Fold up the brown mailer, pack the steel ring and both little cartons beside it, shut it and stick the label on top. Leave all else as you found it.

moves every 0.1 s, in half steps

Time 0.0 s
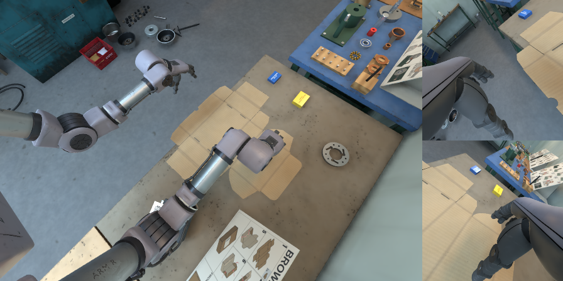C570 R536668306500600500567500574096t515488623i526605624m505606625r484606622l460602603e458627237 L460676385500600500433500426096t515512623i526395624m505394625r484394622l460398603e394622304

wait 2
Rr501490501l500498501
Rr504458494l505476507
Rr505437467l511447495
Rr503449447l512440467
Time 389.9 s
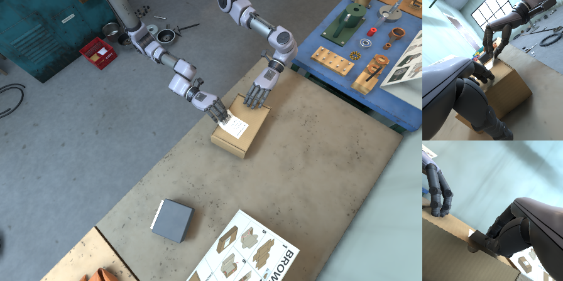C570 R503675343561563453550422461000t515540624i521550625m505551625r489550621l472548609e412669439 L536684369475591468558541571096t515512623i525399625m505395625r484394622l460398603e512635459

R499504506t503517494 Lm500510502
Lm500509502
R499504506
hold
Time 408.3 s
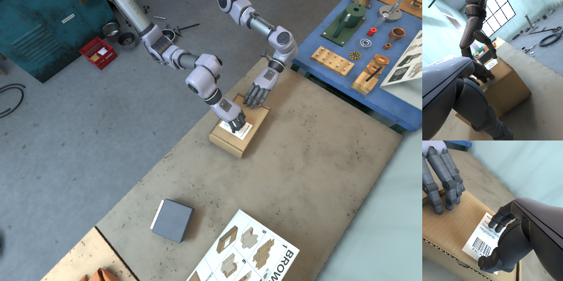C570 R512676338507600496585492449054t515510624i523579625m505579625r486580621l465580610e439656413 L536684369475591468558541571096t515512623i526398625m505393625r484394622l460398603e512635459

R502502502515502524500t501506501 Lm500508502
R498500502513502520500
R497500504511500519500
R496500503510498517500
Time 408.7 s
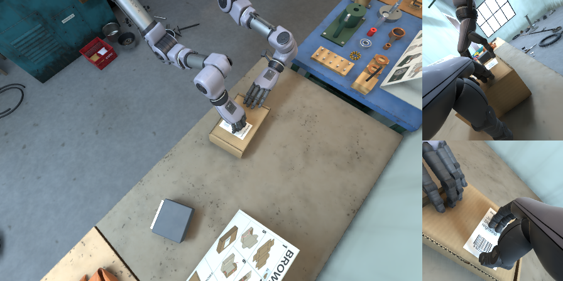C570 R511676339492600505585510448050t515514624i523579625m505579625r486580621l465580610e446650408 L536684369475591468558541571096t515512623i526398625m505393625r484394622l460398603e512635459

R497506504
R497510504 Lm500509501
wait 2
Ri500500501
hold
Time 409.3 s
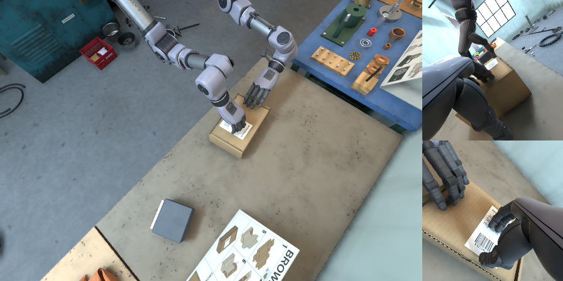C570 R510676339490599507585512449050t515515624i523579625m505579625r486580621l465580610e447649407 L536684369475591468558541571096t515512623i526398625m505393625r484394622l460398603e512635459

R498506502
hold
R497508504
R497508504i500502500
hold
hold
Ri500502500
hold
hold
Ri500502500
hold
Ri500503500
Ri500503501
hold
hold
hold
hold
Lm500509501
hold
hold
Ri500504500
hold
L499518508
Lm500509502
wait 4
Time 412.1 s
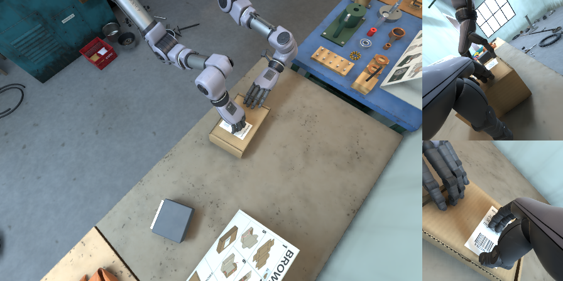C570 R510676339490599506585512449050t515514624i523579625m505579625r486580621l465580610e446649407 L536684369475591468558541571096t515512623i526398625m505393625r484394622l460398603e513635459

hold
Ri500504500
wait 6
Lm500510501
hold
Ri500504501
hold
hold
hold
hold
R504510499
R517510490
R530508482 Lm500509501
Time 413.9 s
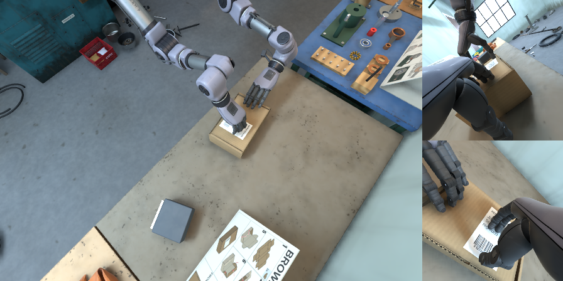C570 R512676338490599506585512449048t515514624i523575625m505579625r486580621l465580610e447648406 L536684369475591468558541571096t515512623i526398625m505394625r484394622l460398603e513635459

R538510481i501509501
R534510485i501510501
R518512483i501511500
R501512478i501512500
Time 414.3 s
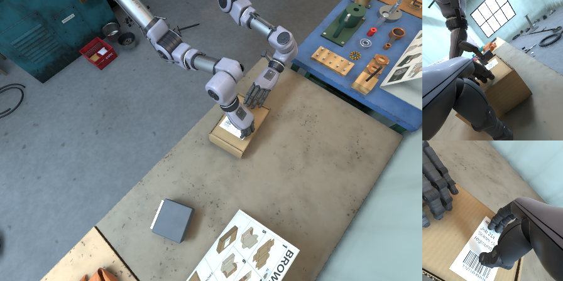C570 R519676333490599507585512449047t515515624i523575625m505579625r486580621l465580610e452642402 L536684369475591468558541571096t515512623i526399625m505394625r484394622l460398603e513635459

R482510472500502502500i501513500m500501501
R469510478
R464510501i501508500
R460508519
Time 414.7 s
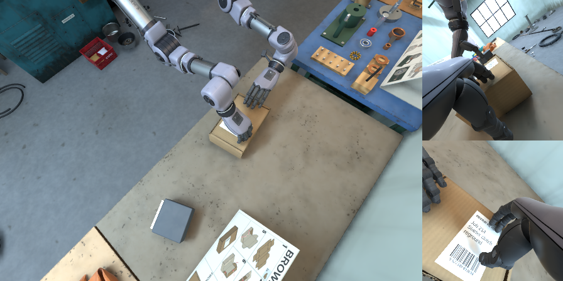C570 R515676329491599506585511449055t515515624i524589625m505580626r486580621l465580610e449643399 L536684369475591468558541571096t515512623i526399625m505394625r484394622l460398603e513635459

R459506528i500498501
R462506529i499494501 Lm500508502
R462504531i499492501
R462504531i499491500
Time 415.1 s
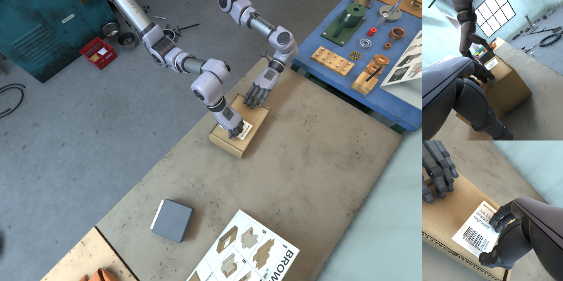C570 R508676334490599506585512448054t515515624i524588626m505580626r486580621l465580610e444649404 L536684369475591468558541571096t515512623i526399625m505394625r484394622l460398603e513635459

R464502529i499492500
R465502527
R464502529i500498500
R470506532
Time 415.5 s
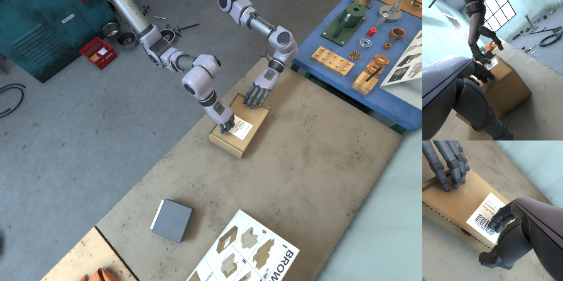C570 R499676340490599506585512448050t515514624i523578626m505580626r486580621l465580610e438655408 L536684369475591468558541571096t515512623i526399625m505394625r484394622l460398603e513635459

R492506533i500501500
R513506535
R524508531
R529510518 Lm500508501
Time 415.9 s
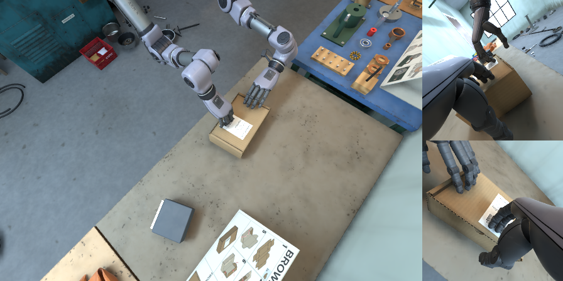C570 R500677346490599506585512448049t515515624i523578626m505579625r486580621l465580610e440656414 L536684369475591468558541571096t515512623i526399625m505394625r484394622l460398603e513635459

R532510498i500502500
R536510485m500501500
R536510479i501506500
R530510482i501508500m500504500
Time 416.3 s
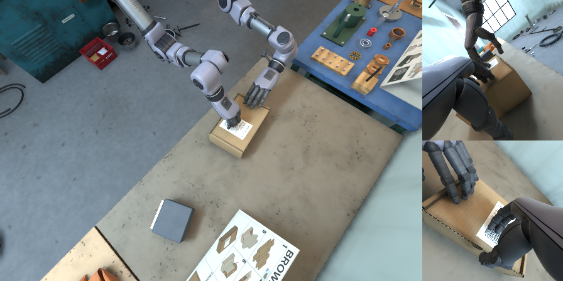C570 R507677344490599506585512448045t515515624i523573625m505576624r486580621l465580610e445652412 L536684369475591468558541571096t515512623i526399625m505394625r484394622l460398603e513635459

R515510492i501510501m500505501
Ri501510501
Ri501510501m500505501
Ri501511501m500505501
Ri501511501m500505502
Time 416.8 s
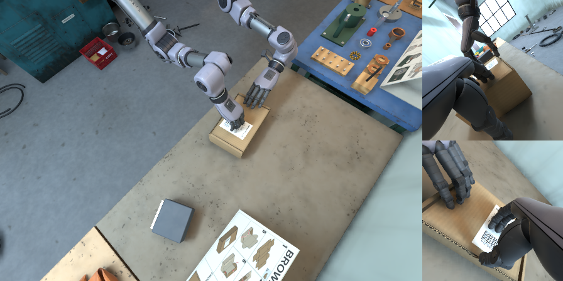C570 R509677342490599506585512448049t515515624i523578625m505579625r486580621l465580610e446651410 L536684369475591468558541571096t515512623i526399625m505394625r484394622l460398603e513635459

Ri501511501
Ri501511501
Lm500507501
Rt500499500i501511501m500505501
R499510504t500496500i501514500m500509501r500504500l499504500 L499514508
R499508504t500492500i502519499m500513500r499507500l498507500 L499508506506500497500
R499504504t500490500i502523498m500517500r499510500l498508499 L499504504504500499500
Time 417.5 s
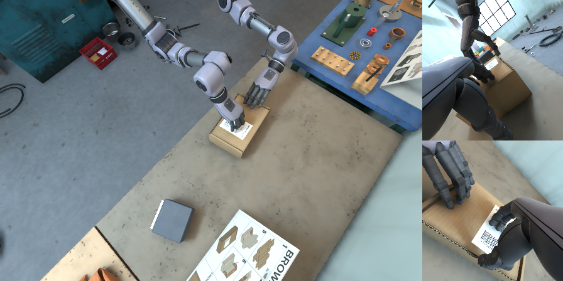C570 R509676342490599506585511448064t515509625i524590626m505587625r486585621l464586610e446651410 L536684369475591468558540571096t515512623i525400626m505396626r484394622l460398603e513635459

R499502504t500489500i502522497m500519499r499511500l498508498 L501500504502500500500
R501498504t500489500i502518496m500520498r499511500l498508497 L500496502500500498500m500504501
R500494502t500488500i500502500m500520497r499510500l498509496 L500490500m500501500
R493470505495502491500t500489499m500517497r499510500l498509496 L500472500500500500500i499506501m500496499
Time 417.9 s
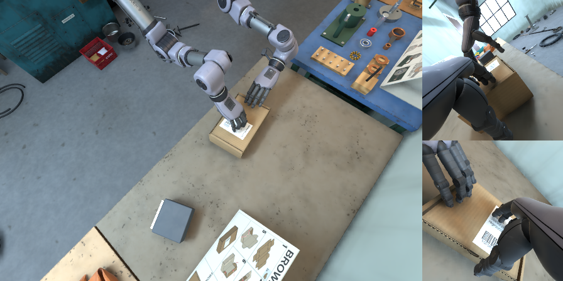C570 R509674343490599506585511448096t515494625i526608623m505610623r485599622l462596606e446651410 L536681369475591468558541571093t515512623i525408627m505400626r484394622l460398603e512635459

R485440508485506478500t500491498i500496502m500502501r499509500 L502452498i500504501m500494499
R479434509482506472500m500495503 L503444504i501490498
R478440501480502470500m500492502l500502499 L506446511i501486497m500497500
R479446495480500468500t500499500m500495501 L513450518i501487497
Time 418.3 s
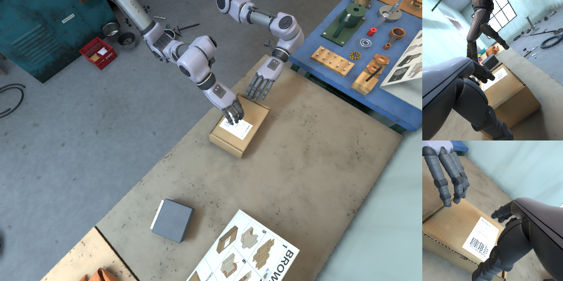C570 R506660343512599492583485446096t515488623i526606624m505608625r484606622l460601603e441656416 L537669371475591467558541571096t515512623i526398625m505394626r484394622l460398603e511636460

R479448493480500468500 L518452526
R479450493480500470500 L520454532
R481452492482500470500 L520456532
R487468494487500480500 L515470520
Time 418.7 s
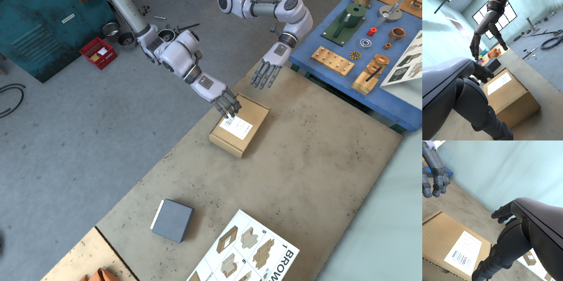C570 R502649341533592478577460450096t515488623i526606624m505606625r484606622l460602603e431661417 L541659377475591467558541571096t515512623i526394624m505394626r484394622l460398603e513638463

R494488497 L505490505
R500498498500500498500
hold
R500502500
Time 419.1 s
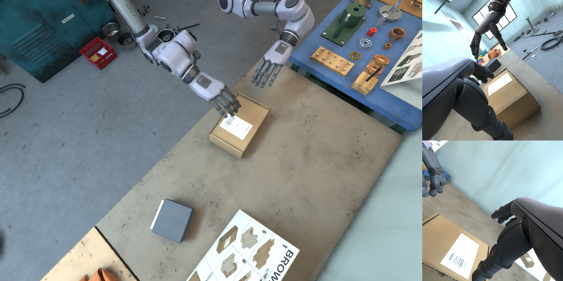C570 R502649341535591477576459450096t515488623i526606624m505606625r484606622l460602603e430661417 L541659377475591468558541571096t515512623i526394624m505394626r484394622l460398603e513638463

hold
hold
hold
hold
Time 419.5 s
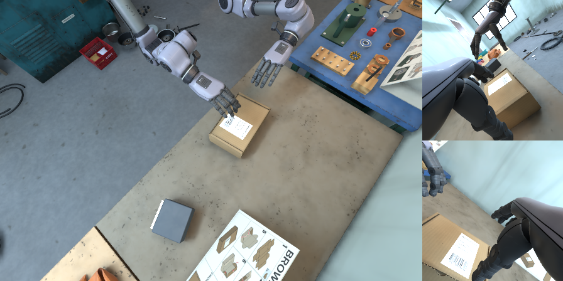C570 R502649341535591478576459450096t515488623i526606624m505606625r484606622l460602603e429661417 L541659377475591468558541571096t515512623i526394624m505394626r484394622l460398603e513638463

hold
hold
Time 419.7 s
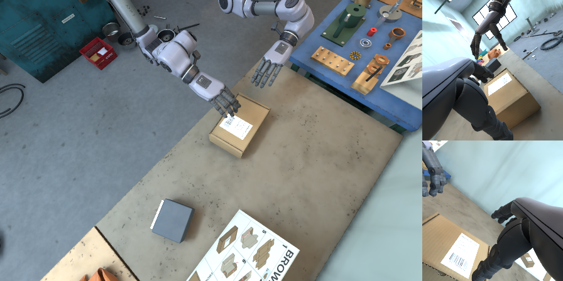C570 R502649341535591478576459450096t515488623i526606624m505606625r484606622l460602603e430661417 L541659377475591468558541571096t515512623i526394624m505394626r484394622l460398603e513638463

hold
hold
hold
hold
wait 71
done
